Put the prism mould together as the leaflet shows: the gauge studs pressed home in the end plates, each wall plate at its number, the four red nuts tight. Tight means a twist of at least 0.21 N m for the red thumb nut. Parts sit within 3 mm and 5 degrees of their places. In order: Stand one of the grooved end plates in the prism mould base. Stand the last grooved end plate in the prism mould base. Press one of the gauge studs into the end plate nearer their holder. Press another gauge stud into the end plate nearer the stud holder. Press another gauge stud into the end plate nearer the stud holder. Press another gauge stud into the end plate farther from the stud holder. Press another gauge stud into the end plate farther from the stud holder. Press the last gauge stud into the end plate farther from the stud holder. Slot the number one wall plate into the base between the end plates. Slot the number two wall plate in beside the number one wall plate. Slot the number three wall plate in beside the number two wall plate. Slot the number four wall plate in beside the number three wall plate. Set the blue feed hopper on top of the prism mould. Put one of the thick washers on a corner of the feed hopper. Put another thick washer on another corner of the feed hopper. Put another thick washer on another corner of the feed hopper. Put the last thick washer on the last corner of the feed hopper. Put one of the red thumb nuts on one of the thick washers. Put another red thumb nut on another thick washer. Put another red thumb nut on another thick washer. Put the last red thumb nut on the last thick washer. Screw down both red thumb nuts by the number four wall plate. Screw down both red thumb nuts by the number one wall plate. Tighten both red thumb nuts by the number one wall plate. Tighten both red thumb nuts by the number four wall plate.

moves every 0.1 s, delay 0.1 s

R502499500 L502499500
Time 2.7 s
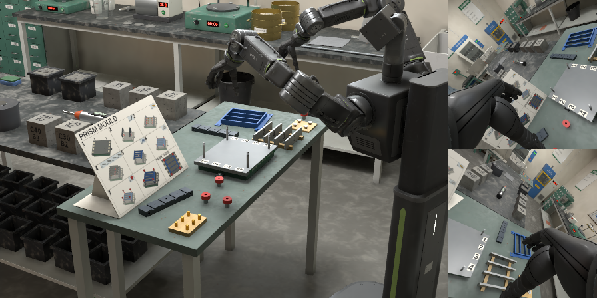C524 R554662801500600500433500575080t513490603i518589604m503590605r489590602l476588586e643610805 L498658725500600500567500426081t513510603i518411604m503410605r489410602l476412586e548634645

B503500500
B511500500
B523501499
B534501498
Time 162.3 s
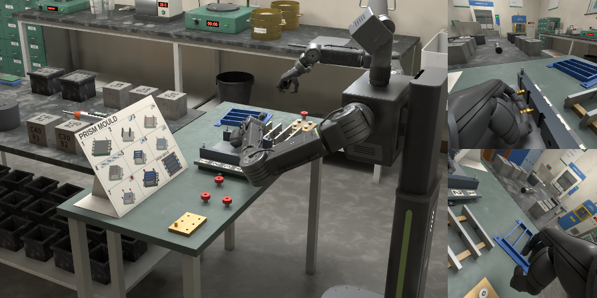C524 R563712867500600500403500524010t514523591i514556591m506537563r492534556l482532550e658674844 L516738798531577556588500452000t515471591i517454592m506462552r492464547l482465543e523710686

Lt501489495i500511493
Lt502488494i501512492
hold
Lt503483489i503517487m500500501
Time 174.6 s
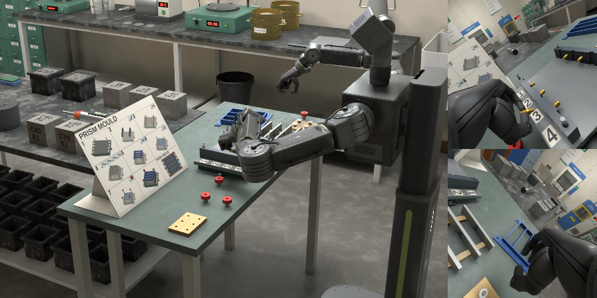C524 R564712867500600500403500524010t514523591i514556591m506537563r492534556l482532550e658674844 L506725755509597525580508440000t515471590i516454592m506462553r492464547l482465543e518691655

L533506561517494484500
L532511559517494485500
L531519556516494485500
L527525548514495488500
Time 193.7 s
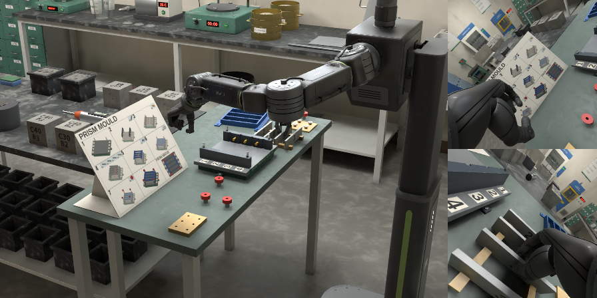C524 R556742831500600500413500549003t513531604i520547605m506547605r492534551l483533546e639658839 L465681691500600500572500431011t514477591i514444592m506463562r492466556l482467550e535632623

Rr500500498l500500498
hold
hold
R501494500r500501498l500501499
R501488500
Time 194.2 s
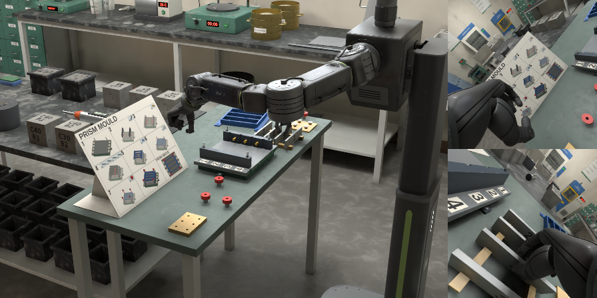C524 R556741831500600500413500549003t513531604i520547605m505547605r492534549l482533544e639658839 L465681691500600500572500431011t514477591i514444592m506463562r492466556l482467550e535632622

R496478497
R489469493500500499500
R478461486499500498500
R468459480e471489502
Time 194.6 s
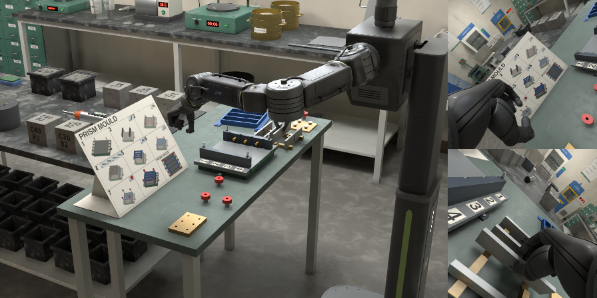C524 R553733829501600500413501549003t513531604i520547605m505547605r492534548l482534544e638655840 L465681691500600500572500431011t514477591i514444592m506463562r492466556l482467550e535632622

R459460475498500497500
R453463472498500497500
R449470470498500497500
R447477468498500497500
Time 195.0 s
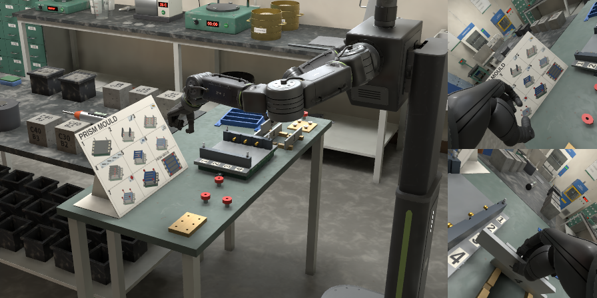C524 R540723822503600498413504549003t513531604i520547605m505547605r492534548l482534544e628653840 L465681691500600500572500431011t514477591i514444592m506463562r492466556l482467550e535632622

R444485466498500497500
R443492464498499497500e438502471
R442496464499500497500
R442497464499500497500
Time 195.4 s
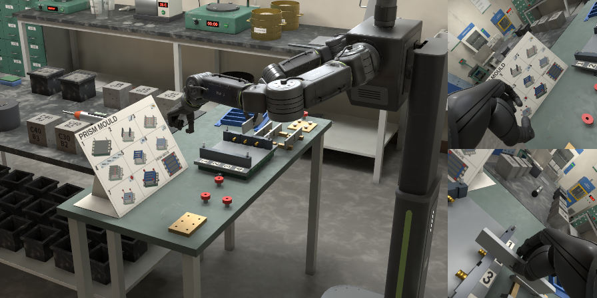C524 R519719809508600495413510548003t513531604i520547605m505547605r492534548l482534544e604655830 L465681691500600500572500431011t514477591i514444592m506463562r492466556l482467550e535631622

R442498464499500497500
R443498465498500498500
R449500469498500498500
R458503474
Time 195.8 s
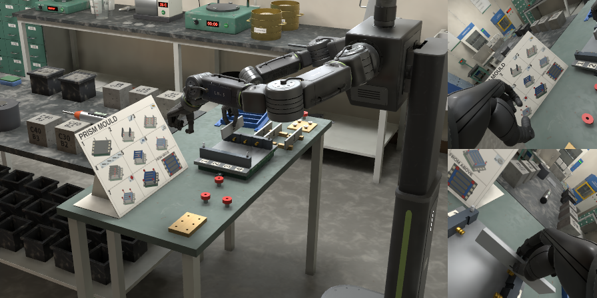C524 R500719797513599493414515548003t513531604i521547605m505547605r492534548l482534544e585655813 L465681691500600500572500431011t514477591i514444592m506463562r492466556l482467550e536631622

R471505482
R484505490
R493503496
hold
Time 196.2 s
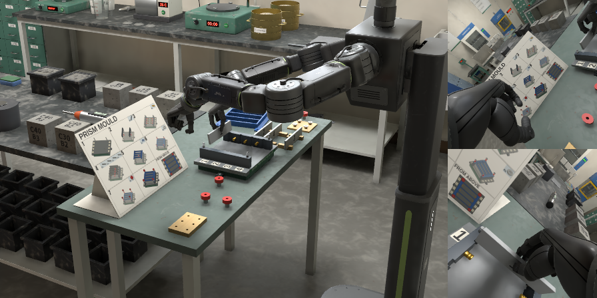C524 R491721792514599492414516548003t513531604i521547605m505547605r492534548l482534544e578656803 L465681691500600500572500431011t514477591i514444592m506463562r492466556l482467550e536631622

hold
R502498501500500500500
R502498500
hold
hold
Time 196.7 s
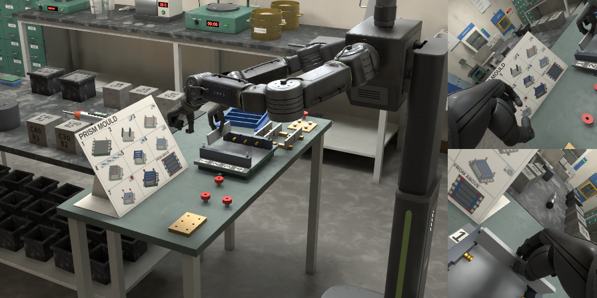C524 R491721792513599492414515548003t513531604i520547605m505547605r492534548l482534544e578656802 L465681691500600500572500431011t514477591i514444592m506463562r492466556l482467550e536631622

R502500500502500501500
R502501500
R502503499502500501500
R502502500
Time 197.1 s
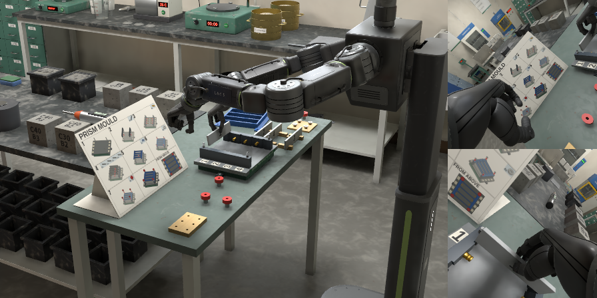C524 R491722792513599494414514548003t513531604i520547605m505547605r492534548l482534544e578656802 L465681691500600500572500431011t514477591i514444592m506463562r492466556l482467550e536631622

R502502500
R502502500i497490496m500490495r500501499l500501499
R501501501
hold
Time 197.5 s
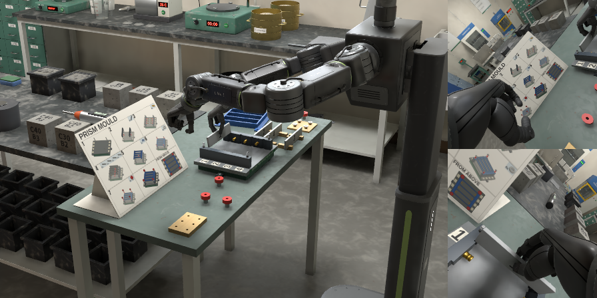C524 R491723792513599495414514548003t513531604i520547605m505547605r492535548l482534543e578657801 L465681691500600500572500431011t514477591i514444592m506463562r492466556l482467550e536631622

R500498501
R500498501501500501500
R501498501502500503500
R503499500503500505500
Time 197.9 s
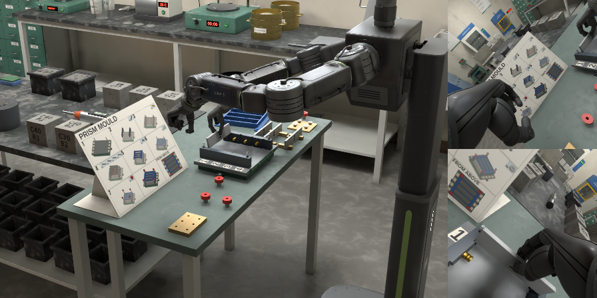C524 R491724793512599495414513549003t513531604i519547605m506547605r492535547l482535543e578657801 L465681691500600500572500431011t514477591i514444592m506463562r492466556l482467550e536631622

R506500499505500509500e507502512
R508501497506500511500 L502499501
hold
hold
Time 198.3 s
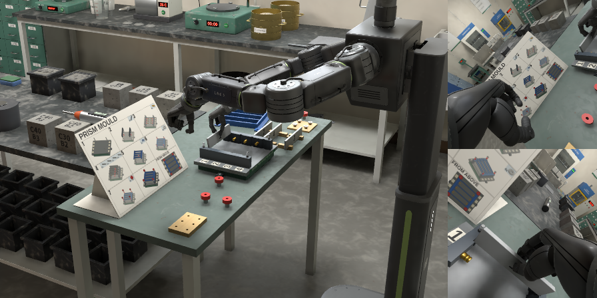C524 R492724792503600501413502549003t513532604i519547605m506547605r492535547l482535543e581658805 L465681691500600500572500431011t514477591i514444592m506463562r492466556l482467550e535631622

hold
hold
R502498500
hold
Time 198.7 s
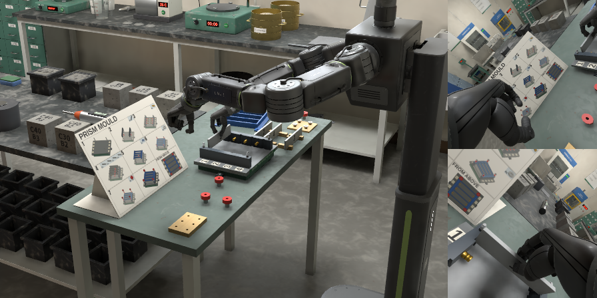C524 R492725792501600502413500549003t513532604i519547605m506547605r492535547l482535543e581658805 L465682691500600500572500431011t514477591i514444592m506463562r492466556l482467550e535631622

hold
hold
R503498500
hold
